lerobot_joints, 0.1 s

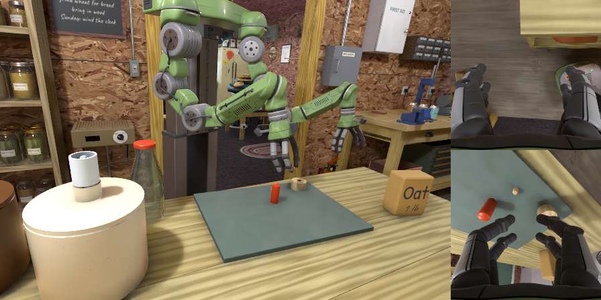R joints -14 -19 60 81 132 131 42, 506 -88 105, 30 7 -95, -25 97 0, 34, tips 19 -25 147, 18 25 146, -18 26 147, -18 -25 147. L joints 34 24 -2 101 128 147 158, 502 445 69, 21 1 -98, -37 -93 -9, 126, tips 18 74 147, 18 -74 147, -18 -74 147, -18 74 147. Torso joints 809. Base. Camera 900 -769 396, -67 67 -31, 70 71 4
{"right_j1.pos": -14.4, "right_j2.pos": -19.0, "right_j3.pos": 59.7, "right_j4.pos": 81.3, "right_j5.pos": 132.4, "right_j6.pos": 130.7, "right_j7.pos": 42.4, "right_grip.pos": 27, "right_thumb_x.pos": 18.7, "right_thumb_y.pos": -25.0, "right_thumb_z.pos": 146.7, "right_index_x.pos": 18.4, "right_index_y.pos": 25.4, "right_index_z.pos": 146.4, "right_middle_x.pos": -18.4, "right_middle_y.pos": 25.6, "right_middle_z.pos": 146.7, "right_ring_x.pos": -18.4, "right_ring_y.pos": -25.4, "right_ring_z.pos": 146.8, "left_j1.pos": 33.6, "left_j2.pos": 24.0, "left_j3.pos": -2.0, "left_j4.pos": 100.7, "left_j5.pos": 127.8, "left_j6.pos": 146.6, "left_j7.pos": 158.4, "left_grip.pos": 100, "left_thumb_x.pos": 18.4, "left_thumb_y.pos": 74.0, "left_thumb_z.pos": 146.6, "left_index_x.pos": 18.4, "left_index_y.pos": -74.1, "left_index_z.pos": 146.5, "left_middle_x.pos": -18.4, "left_middle_y.pos": -74.1, "left_middle_z.pos": 146.5, "left_ring_x.pos": -18.4, "left_ring_y.pos": 74.1, "left_ring_z.pos": 146.5, "t1.pos": 808.6, "forward.pos": 0.0, "left.pos": 0.0, "turn_left.pos": 0.0}

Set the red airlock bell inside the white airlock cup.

{"right_j1.pos": -12.1, "right_j2.pos": -18.6, "right_j3.pos": 60.9, "right_j4.pos": 80.4, "right_j5.pos": 131.8, "right_j6.pos": 132.2, "right_j7.pos": 40.3, "right_grip.pos": 27, "right_thumb_x.pos": 18.7, "right_thumb_y.pos": -25.5, "right_thumb_z.pos": 147.4, "right_index_x.pos": 18.4, "right_index_y.pos": 25.4, "right_index_z.pos": 147.1, "right_middle_x.pos": -18.4, "right_middle_y.pos": 25.8, "right_middle_z.pos": 146.9, "right_ring_x.pos": -18.4, "right_ring_y.pos": -25.1, "right_ring_z.pos": 146.8, "left_j1.pos": 33.6, "left_j2.pos": 24.0, "left_j3.pos": -2.0, "left_j4.pos": 100.7, "left_j5.pos": 127.7, "left_j6.pos": 146.6, "left_j7.pos": 158.4, "left_grip.pos": 100, "left_thumb_x.pos": 18.4, "left_thumb_y.pos": 74.0, "left_thumb_z.pos": 146.6, "left_index_x.pos": 18.4, "left_index_y.pos": -74.1, "left_index_z.pos": 146.5, "left_middle_x.pos": -18.4, "left_middle_y.pos": -74.1, "left_middle_z.pos": 146.5, "left_ring_x.pos": -18.4, "left_ring_y.pos": 74.1, "left_ring_z.pos": 146.5, "t1.pos": 808.6, "forward.pos": 0.1, "left.pos": 0.1, "turn_left.pos": 0.0}
